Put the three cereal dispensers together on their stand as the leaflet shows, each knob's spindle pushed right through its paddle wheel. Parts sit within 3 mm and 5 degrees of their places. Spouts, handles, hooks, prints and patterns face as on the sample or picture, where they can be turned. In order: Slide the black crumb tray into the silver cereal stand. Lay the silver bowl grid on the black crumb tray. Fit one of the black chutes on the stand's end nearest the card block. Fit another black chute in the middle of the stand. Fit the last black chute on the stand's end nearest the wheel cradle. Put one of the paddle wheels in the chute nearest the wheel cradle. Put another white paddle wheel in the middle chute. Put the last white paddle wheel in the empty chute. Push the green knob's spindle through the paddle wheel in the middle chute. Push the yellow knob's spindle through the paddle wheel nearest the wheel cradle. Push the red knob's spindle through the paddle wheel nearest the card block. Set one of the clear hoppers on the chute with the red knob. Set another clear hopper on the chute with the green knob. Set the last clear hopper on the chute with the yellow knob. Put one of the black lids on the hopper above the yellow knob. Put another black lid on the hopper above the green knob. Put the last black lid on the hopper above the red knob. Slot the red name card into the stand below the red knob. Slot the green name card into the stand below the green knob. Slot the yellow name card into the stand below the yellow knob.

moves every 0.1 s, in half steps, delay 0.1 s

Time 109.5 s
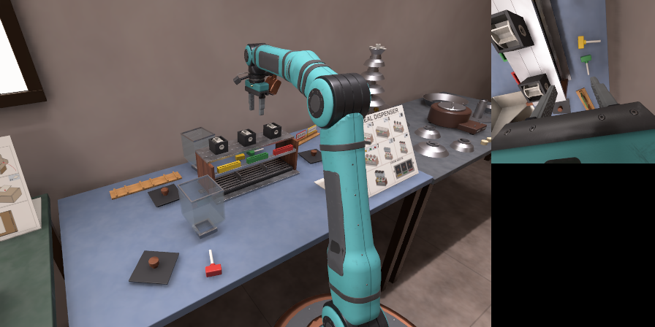C530 R512610545500600500447500585064

R482648536
R478648526
R477640521502502501500
R477626516
R482596512
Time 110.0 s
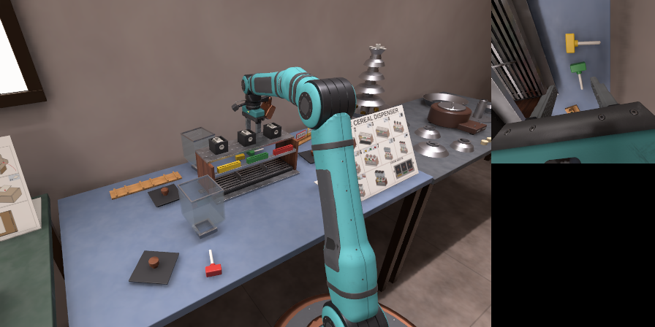C530 R508642553500600500445500584064

R487568508500502500500
R493534503
hold
R499502497
hold
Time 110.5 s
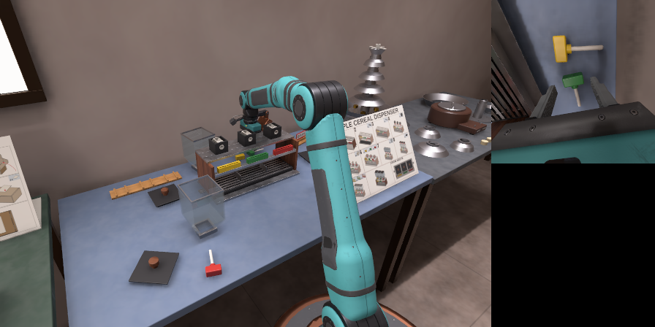C530 R506656555500600500446500584064

hold
R499506497
R499516497
R499532497500502500500
R498540499
R500538500
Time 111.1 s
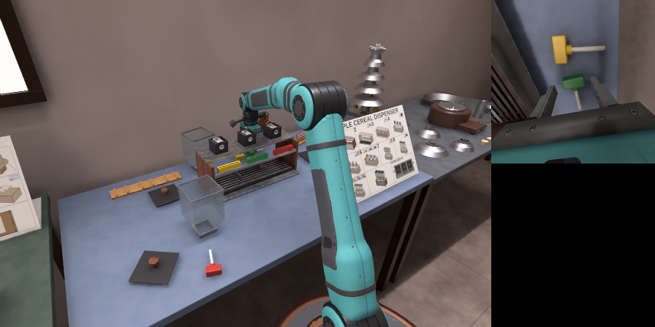C530 R506659555500600500446500584064

R501528498
R501514498
R499504497
hold
hold
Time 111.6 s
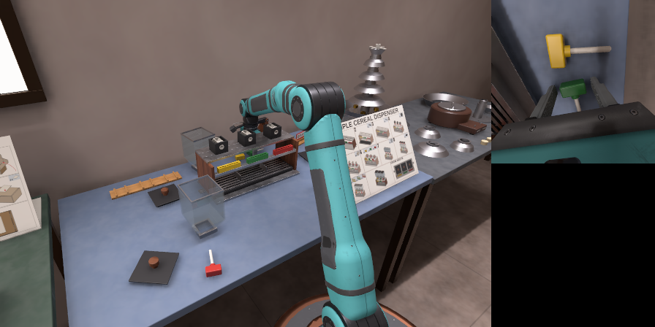C530 R506665555500600500447500585064

hold
R501498498501500498460
R501498498500500500460
R499498497500500500460
R499496497500500500460
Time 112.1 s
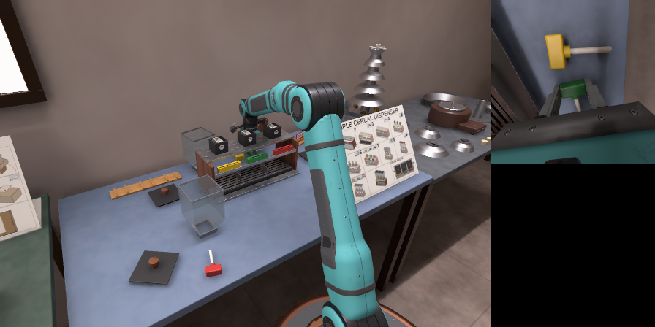C530 R505665555500600500447500585043

R499496497500500500490
R501496498500500500490
R501496498502500501490
R501488498
R502478497
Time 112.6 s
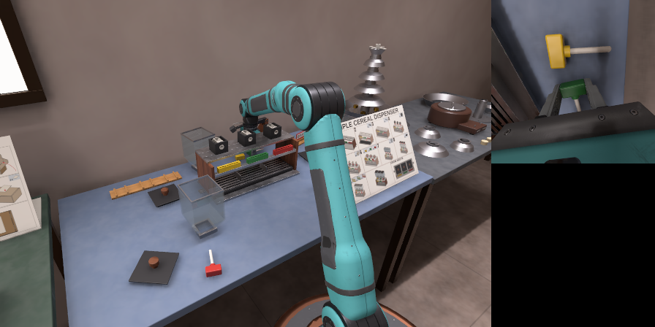C530 R506665555500600500447500585043

R507454497
R517432496
R530404493
R544384490
R556368490
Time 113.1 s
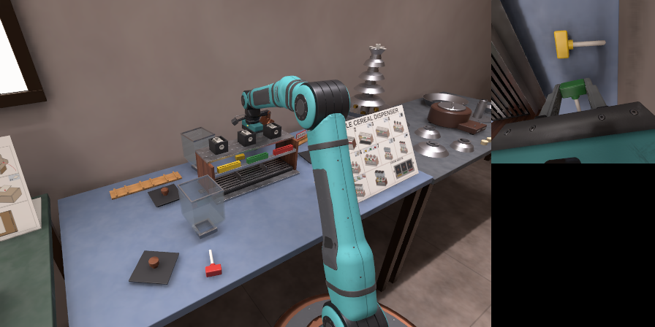C530 R509653555500600500447499585043

R563360490
R566356489
R565358486
R563366478498494499500
R557382470500486500500
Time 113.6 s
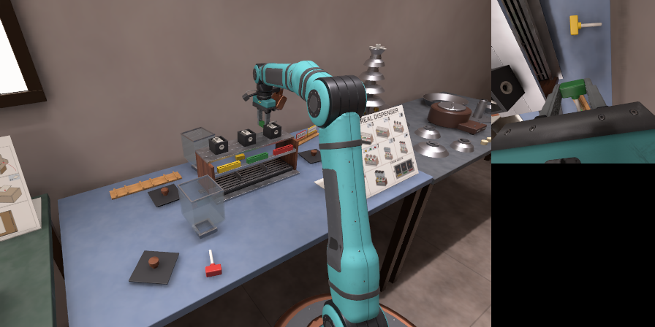C530 R522625553499600500447499585043

R551406449500468500500
R542434430502452501500
R533460408503436502500
R526480393503424503500
R522492384504418504500
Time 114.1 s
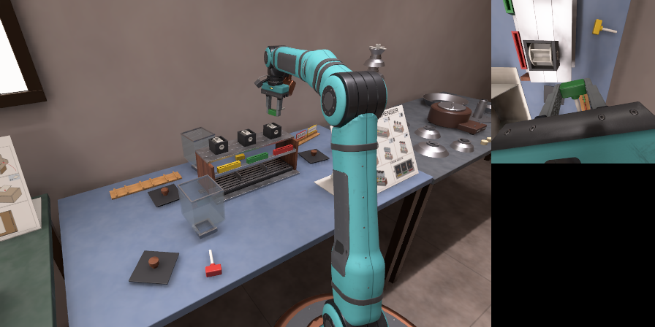C530 R531609541498600501425498566043

R521498380502414503500
R519498379503414505500
R519498378500414504500
R521496379500414506500
R521498379499414504500
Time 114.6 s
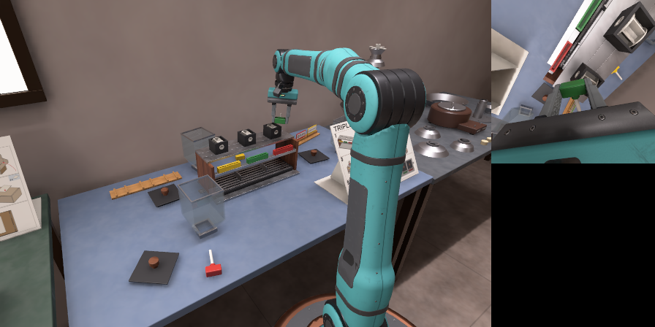C530 R535609516495600501401495510043

R516500381498416506500
R505504384500422504500
R481514391499436504500
R458526401499452502500
R428540417497472501500
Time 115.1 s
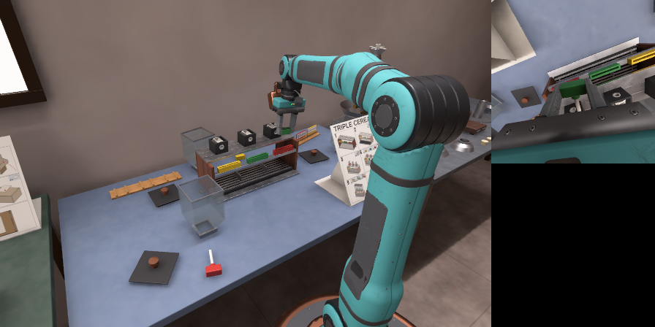C530 R536611492492600497411492456043

R410548436497486501500
R409546458
R422538478
R447526495
R466516505
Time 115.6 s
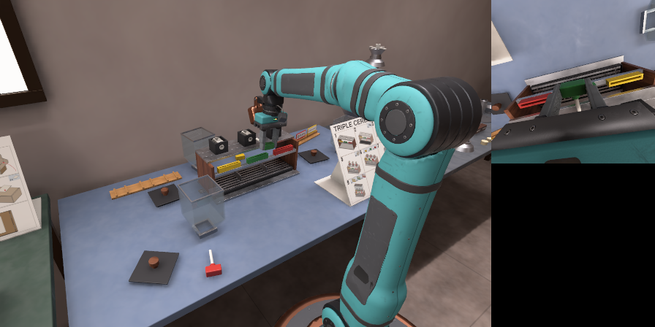C530 R521619482493600495415491448043

R484506507
hold
hold
hold
R499498502
R497498505
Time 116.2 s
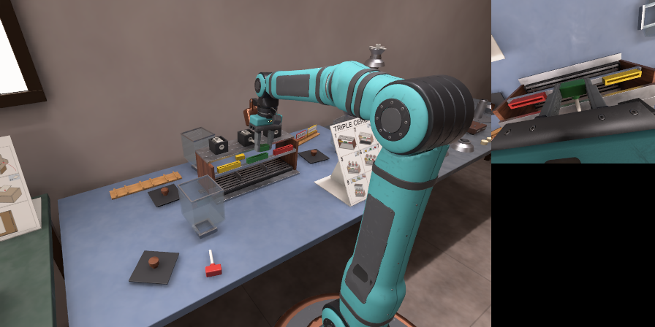C530 R516622483492600495415491448043

R493500512
R488498519
R483498527
R479496534
R476498539
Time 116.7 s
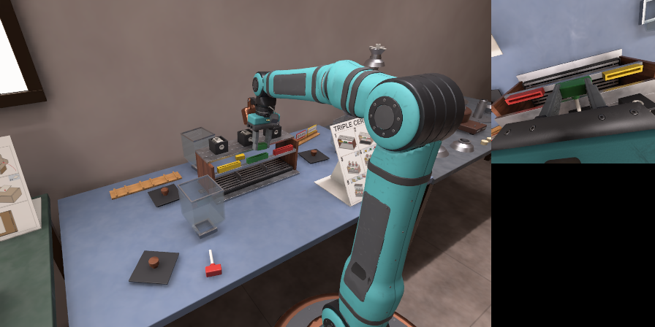C530 R514622487492600495415491448043

R472498542
R472498542
R474498538
R481498531
R486498522
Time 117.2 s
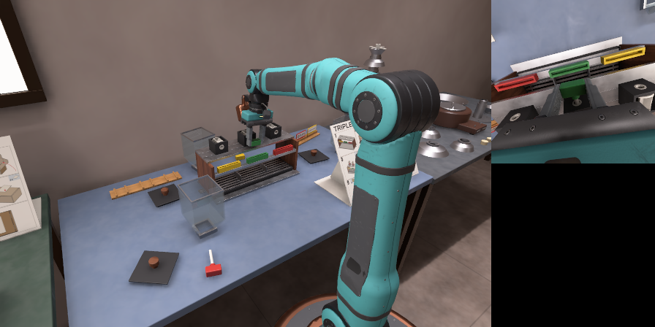C530 R509622496492600494415491448043

hold
hold
R501498498503500499500
R502498497504500498500
R502498497507500493500
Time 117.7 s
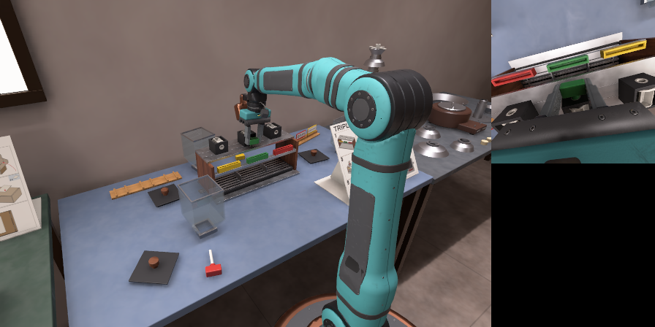C530 R507622498493600495415491448043

R502496497507500488500
R502498497507498488500
R500498496506498490500
hold
hold
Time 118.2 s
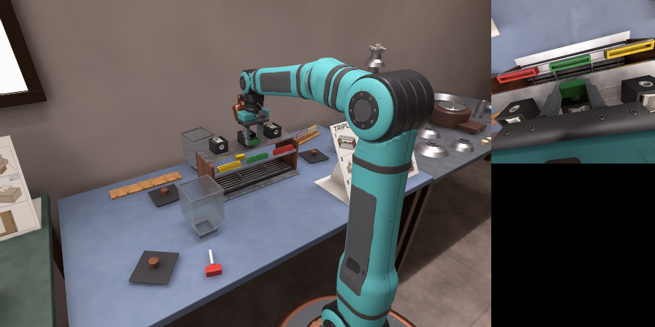C530 R507622498499600499415499447043

R501498498
hold
hold
hold
hold
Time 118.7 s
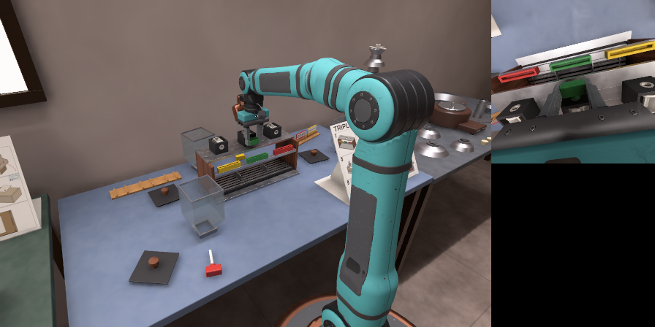C530 R508622498500600500415500447043

R501498498500500500515
hold
hold
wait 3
R499486497500500500506
R499474497
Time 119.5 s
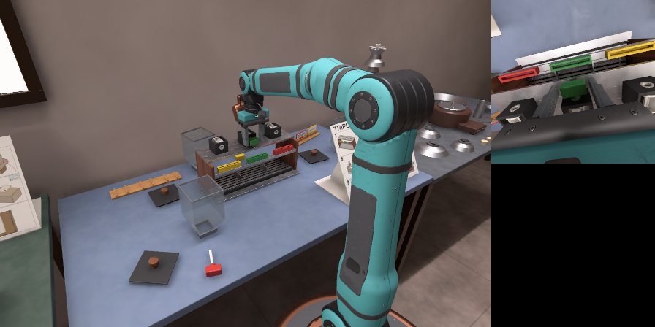C530 R508622498500600500415500447058

R499446497
R499422497
R501390498
R501370498
R501352498
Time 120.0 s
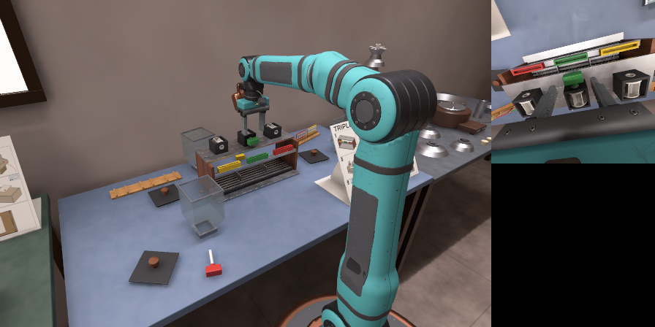C530 R508608498500600500415500447064

R499348502500502500500
R495360516
R488380535498504499500
R479416567495506497500
R471450593493510496500
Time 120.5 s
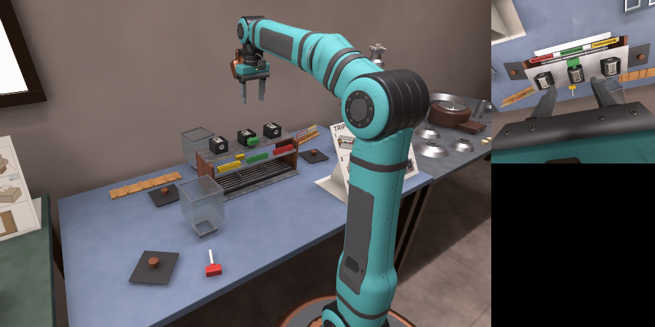C530 R507579501500600500415500448064

R467496609493512496500
R467534608495512497500
R473574590497510498500
R479606573496508498500
R482630556
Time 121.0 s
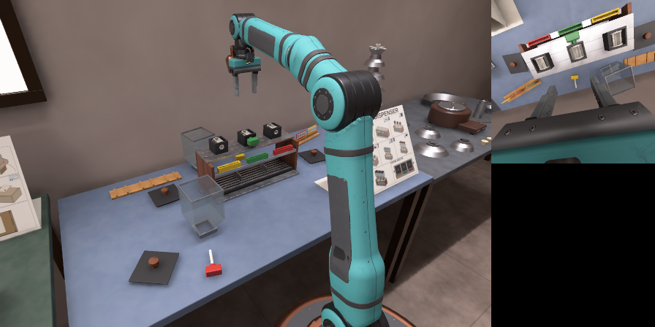C530 R500583522502600495411500455064

R486642546498504499500
R486648542498504499500
R487648540498506499500
R486650542
R487650542498504499500
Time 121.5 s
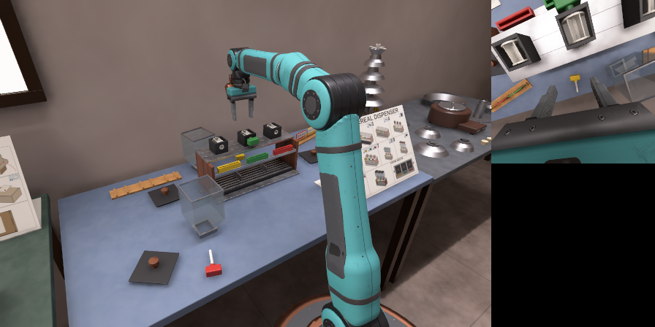C530 R497613532503600493409500458064

R487650542498504499500
R488646541498504499500
R487638538498504499500
R490622533500504500500
R491596525
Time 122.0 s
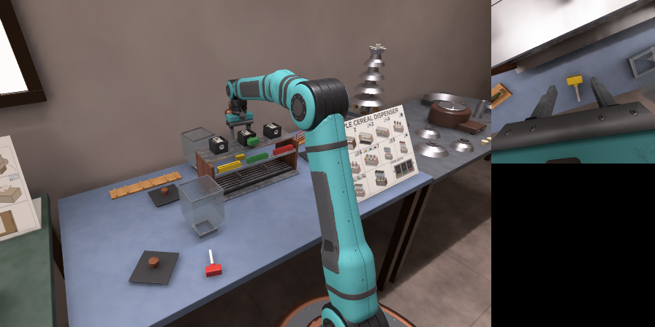C530 R494644542504600491408500460064

R495566517500502500500
R496534509
hold
hold
hold
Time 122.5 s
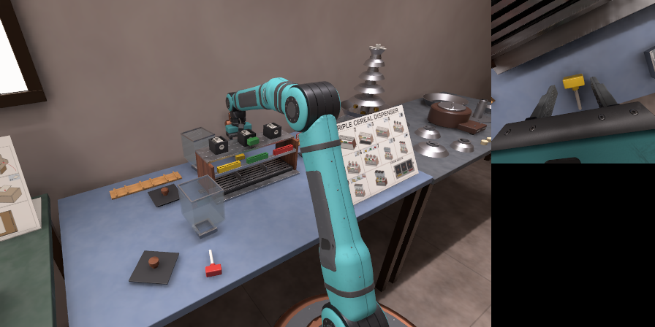C530 R493656545503599490408499462064

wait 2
R501504498
R502514496501502498500
R502530496
R500540496
R499538497
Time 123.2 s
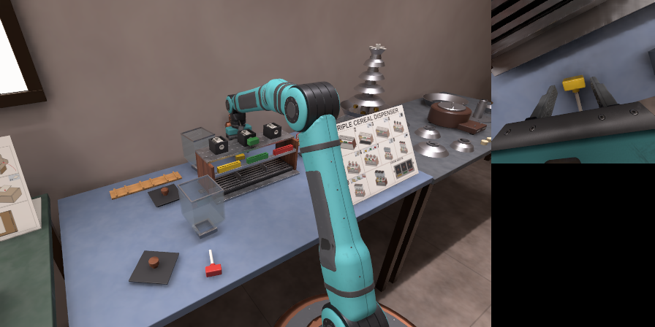C530 R494659545504599491407500462064

R499528497
R501514498
hold
R501500498
hold
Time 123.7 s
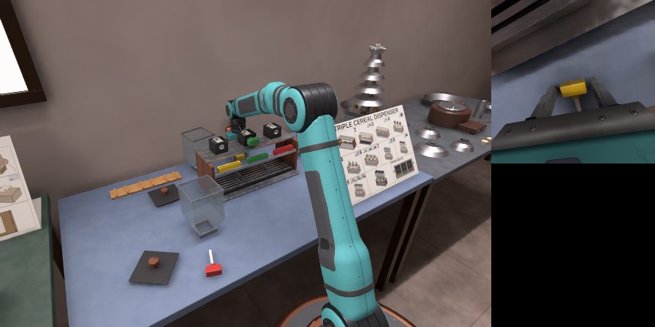C530 R494665545504599491407500462064

hold
R499496497500500500460
R499496497500500500460
R501496498500500500460
R501498498500500500460
R501498498500500500490
R499498497500500500490
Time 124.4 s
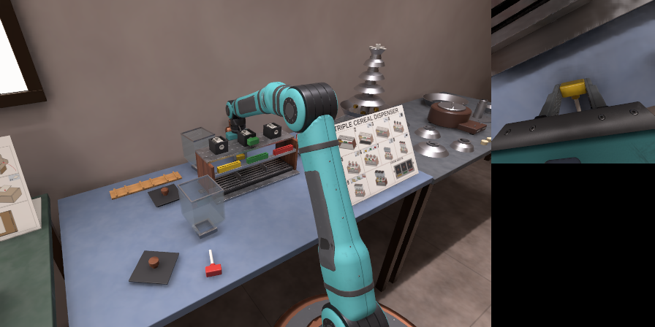C530 R493664545504599490407500462043

R499498497500500500490
hold
R501492498
R501484498
R500464496
R500440489
R499410480
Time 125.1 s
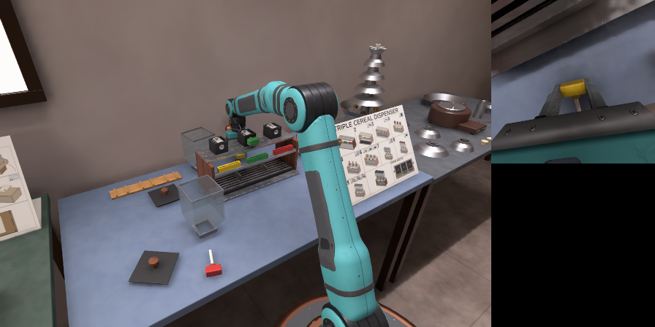C530 R493662544504599490407500462043

R501382472
R500360463
R500350457
R500344452
R500344452
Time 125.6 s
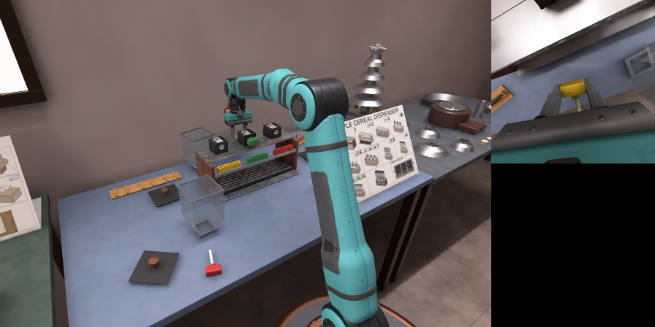C530 R493637538504599491407500462043

R500348448
R500358442
R499380424500498500500
R498406404499496502500
R498440378499492502500
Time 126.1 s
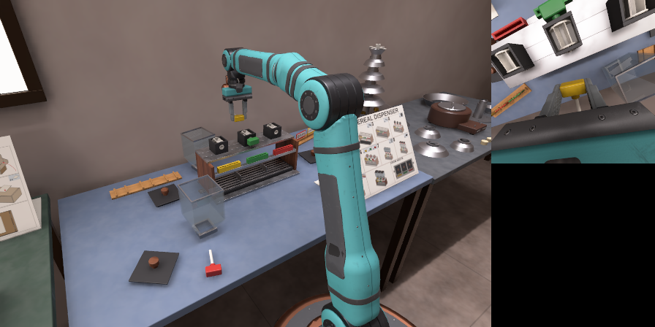C530 R493608526504599491408500462043

R498468358498490504500
R499486345498488504500
R500494340498490505500
R497498337497488505500
R498498336496488505500
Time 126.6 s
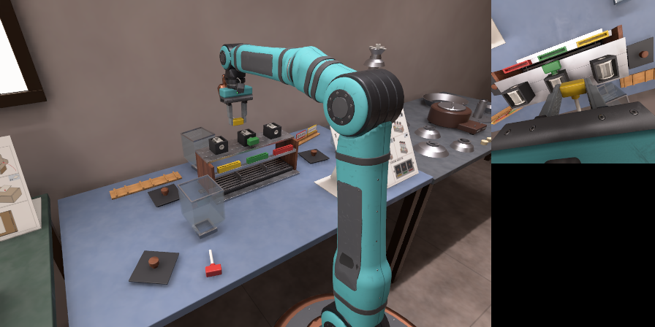C530 R493602497502599490411498455043

R498504342496488503500
R499514354496490503500
R499538383498492503500
R498564416
R494582455499496502500
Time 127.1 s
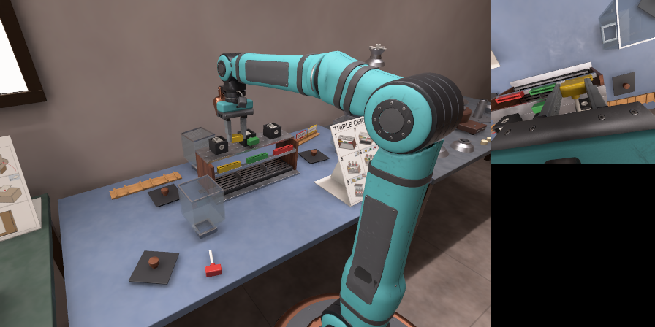C530 R492606467501599489414495449043

R488584488
R487570511
R488546519
R491522515
hold
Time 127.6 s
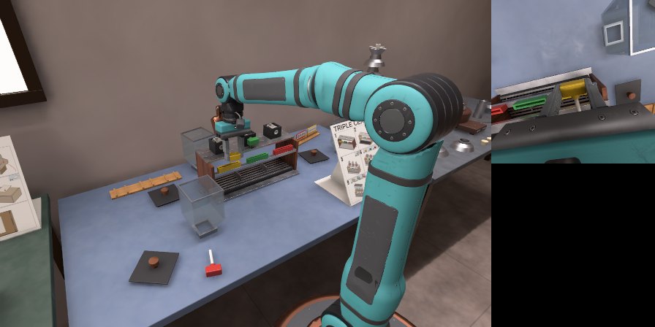C530 R490621466501599488415494448043

hold
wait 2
R501496503
R500496507
R496498514502500501500
R491498518
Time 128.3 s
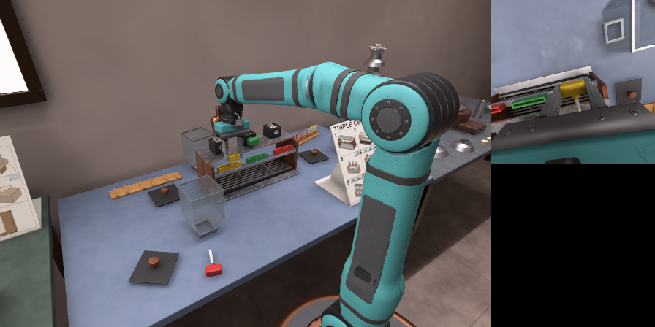C530 R489621467501599488415494448043

R487498525
R481496531
R478498536
R475498541
R474498543
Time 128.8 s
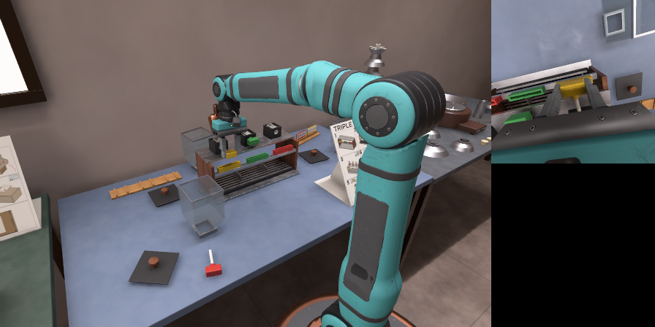C530 R486621472500599489415494448043

R475498541
R479498534
R484498526
R491498515
R495498509
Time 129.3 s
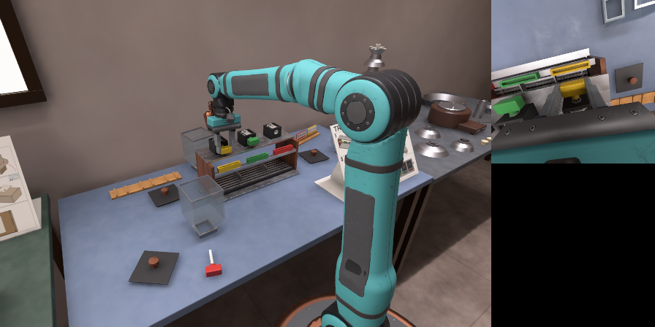C530 R481621480500599489415494448043

R499498502
R501496498
R502498497504500498500
R502498497506500494500
R502498497507500493500
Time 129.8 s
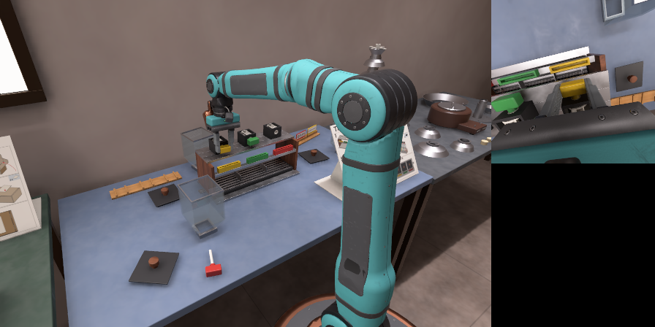C530 R481621481501599489415495448043

R502498497505500491500
hold
R501498498
hold
hold
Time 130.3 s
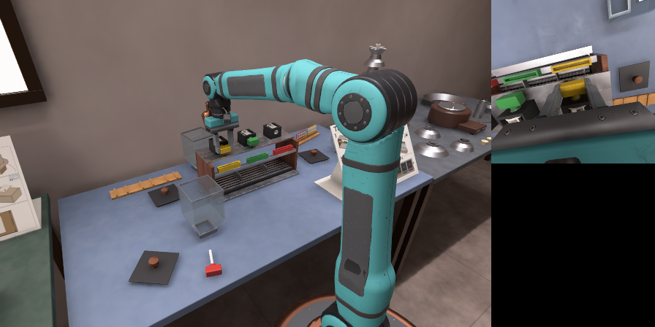C530 R481621481505600492415500448043

R501498498500500500515
hold
hold
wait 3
R501486498500500500506
R502474497
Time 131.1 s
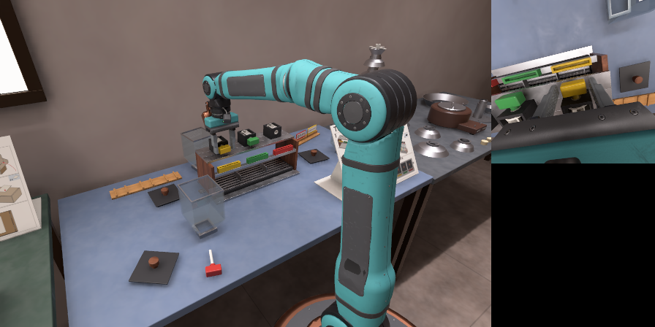C530 R481621481505600492415500448058

R507450488502502501500
R512428477
R522408457503506502500
R529400436505508503500
R530416411507510504500
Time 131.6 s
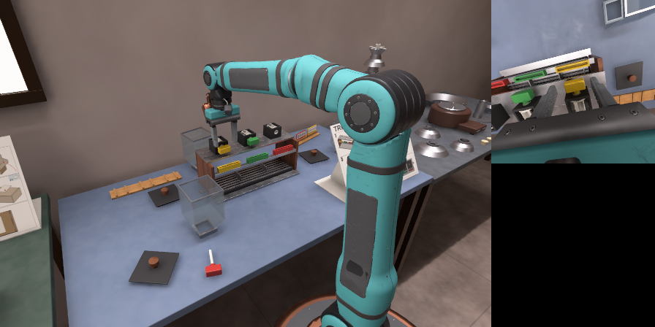C530 R483611478505600493414500449064

R525440390507510504500
R513478370507510504500
R503506356507510504500
R498524348507510504500
R496532343507508504500
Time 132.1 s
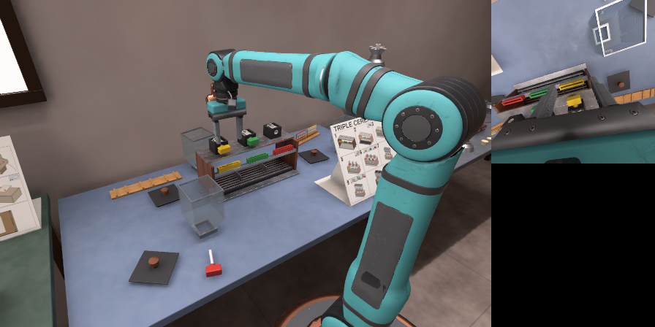C530 R487601456502600498411500455064

R497536343506510505500
R496540344506510505500
R496542344506510505500
R495546347507510505500
R493554356507510505500
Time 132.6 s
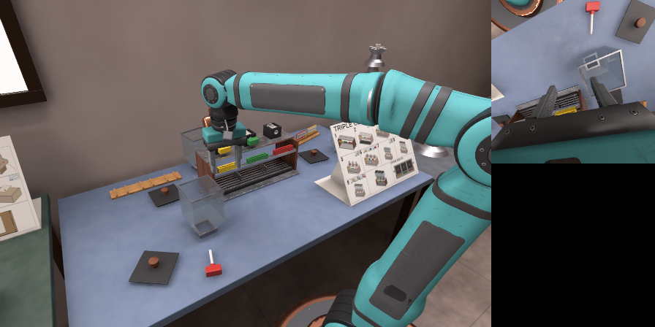C530 R486609423499600504408501461064

R491568367505510504500
R486590385506510502500
R480610403504510501500
R475628419504510501500
R472636432503510503500
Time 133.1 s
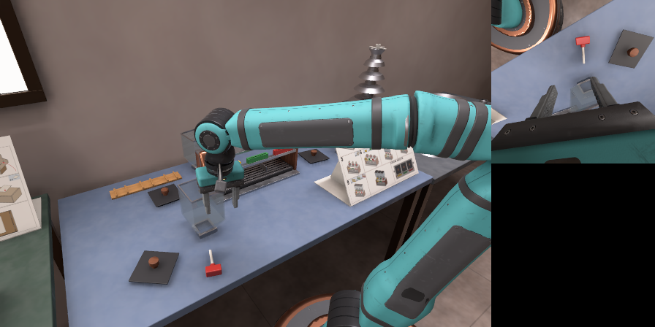C530 R483624397498600509405501468064

R473634439503510503500
R476624447501508502500
R482596460501506502500
R487568472
R494536484
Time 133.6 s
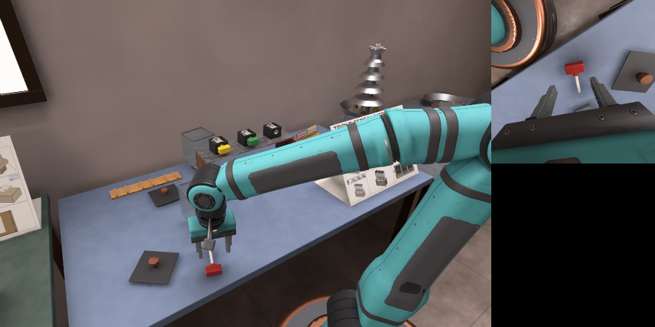C530 R478651385497599512403500474064

R498516491500502500500
hold
hold
hold
hold
